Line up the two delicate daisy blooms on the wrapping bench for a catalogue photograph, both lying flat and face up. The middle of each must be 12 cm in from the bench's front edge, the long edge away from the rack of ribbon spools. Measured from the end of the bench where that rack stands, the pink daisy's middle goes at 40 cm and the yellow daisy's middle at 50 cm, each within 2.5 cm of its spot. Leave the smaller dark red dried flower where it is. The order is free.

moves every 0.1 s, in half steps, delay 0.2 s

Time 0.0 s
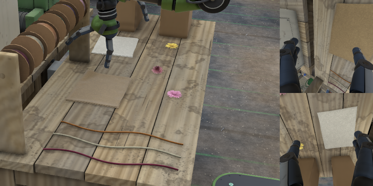C529 R497656697501600500402501519126t500425646i512574647m488574647e561569695 L466660611453588509586548483126t500575645i512426647m488426647e562598593

R510496500 L503498499
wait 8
L504498501500502500500t500499500i500501500m500501500
L516500499499510502500t500491500i500509500m500509500
L531504497499520502500t500488500i500512500m500512500
L549508495498534503500t500489500i500511500m500511500
L565510494498542503500t500489500i500511500m500511500
L578514493495548504500t500489500i500511500m500511500
L588518492491550503500t500489500i500511500m500511500
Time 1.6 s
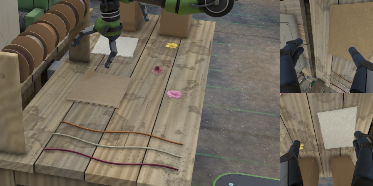C529 R497656697501600500402501519126t500425646i512574647m488574647e561569695 L469660611454588513584548475109t500564646i512438647m488438647e566601592

L592518493489550502500t500489500i500511500m500511500
R507496500 L595518493487550501500t500489497i500511496m500511496
L595518493484548499500t500489493i500511492m500511492
L595520493482548498500t500492493i500506495m500506495
L594520494481548496500t500491499i500506499m500506499
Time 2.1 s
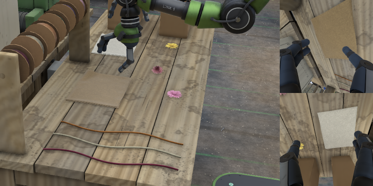C529 R497656697501600500402501519126t500425646i512574647m488574647e561569695 L487664610459588524568547444075t500547645i512454646m488454646e584612589

Re503506499 L593518496479548495500t500498497i500503496m500503496
L593518496478548492500t500495499i500505499m500505499
L593518496475548490500t500486495i500511498m500511498
L594520494476548489500t500500499i500499500m500499500
L593522496475548487500t500494498i500504498m500504498
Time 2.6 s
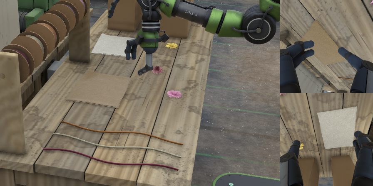C529 R497656697501600500402501519126t500425646i512574647m488574647e560568695 L508668609470592524543536417055t500536639i512465639m488465639e600619588

L591528495476546486500t500508498i500495497m500495497
L587534497474548485500t500499498i500500499m500500499
L583542496474548485500t500507499i500495500m500495500
L573548497475548483500t500504499i500497499m500497499
L560548498479542485500
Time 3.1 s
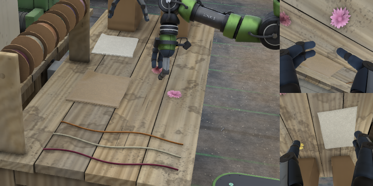C529 R497656697501600500402501519126t500425646i512574647m488574647e560569695 L527674608486598514513516402049t500533636i512467637m488467637e613622585

L544544499484534489500
L530534499488524492500
L520524499493516495500
L510512500
hold
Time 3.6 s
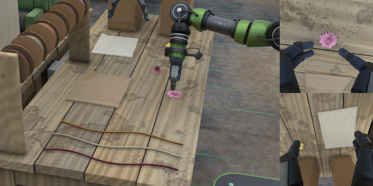C529 R497656697500600500402500519126t500425646i512574647m488574647e560568695 L539683607498600502486502401055t500537635i512464636m488464636e620622584

hold
L503498499500500500500
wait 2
L502502497
L502506494
L503510492
L502512494
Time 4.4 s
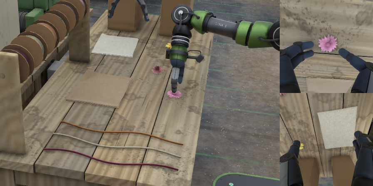C529 R497656697500600500402500519126t500425646i512574647m488574647e560568695 L541686607500600500481500402056t500537635i512464636m488464636e620622583

L502512497
L501512498
L501512498
L501514498
L503514499
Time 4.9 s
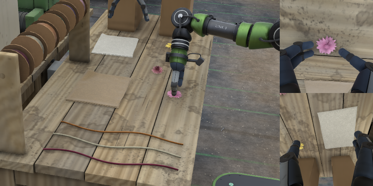C529 R497656697500600500402500519126t500425646i512574647m488574647e560568695 L541688606500600500481500402056t500537635i512464636m488464636e621622583

L502514501
L502512501
L502512501
L503512499
L503512499
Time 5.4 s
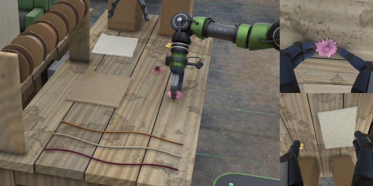C529 R497656697500600500402500519126t500425646i512574647m488574647e560568695 L541691606500600500481500402056t500537635i512464636m488464636e620622583

L503498499
hold
hold
hold
hold
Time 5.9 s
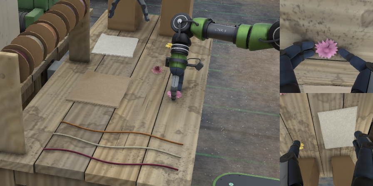C529 R497656697500600500402500519126t500425646i512574647m488574647e560568695 L541692606500600500481500402056t500537634i512464636m488464636e620622583

hold
L501500498t500497497i500503497m500503497
L501502498t500495495i500505495m500505495
L500504500i500505495m500505495
L502504501t500496497i500504497m500504497
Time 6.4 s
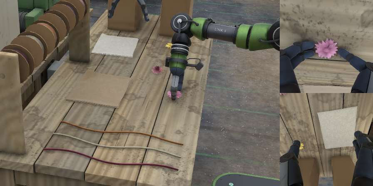C529 R497656697500600500402500519126t500425646i512574647m488574647e560568695 L541692606500600500481500402054t500536634i512465635m488465635e620622583

Lt500496499i500504499m500504499
Lt500499500i500505500m500501500
L503498499i500501500
L503496499t500497499i500501499m500502499
L501492498i500501499
L501488498t500496499i500502499m500503499
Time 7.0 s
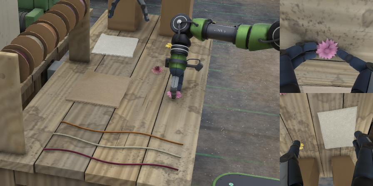C529 R497656697500600500402500519126t500425646i512574647m488574647e560568695 L541693606500600500481500402044t500531630i512471631m488470631e620622583

L501480498
L503474499
L502478501i500503499
hold
Lm500503499
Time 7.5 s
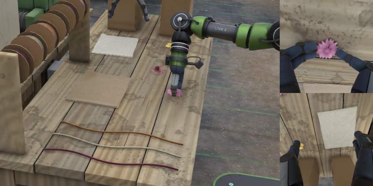C529 R497656697501600500402501519126t500425646i512574647m488574647e560568695 L541690605500600500481500402041t500529629i512471630m488471631e620622583

hold
hold
L496494488
L489488473
L479484454
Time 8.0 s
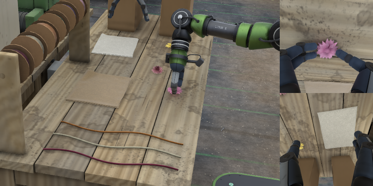C529 R497656697501600500402500519126t500425646i512574647m488574647e560568695 L541689606500600500481500402040t500529629i512472630m488472630e621622583

L470488441
L466498430
L466510430
L472524442
L481532460
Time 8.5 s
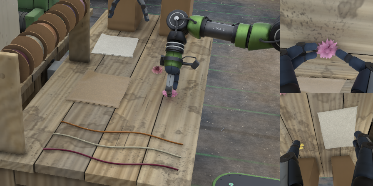C529 R497656697500600500402500519126t500425646i512574647m488574647e560568695 L535687595500600500481500402039t500529629i512473630m488472630e620622583

L490530479
L497520491
hold
hold
hold
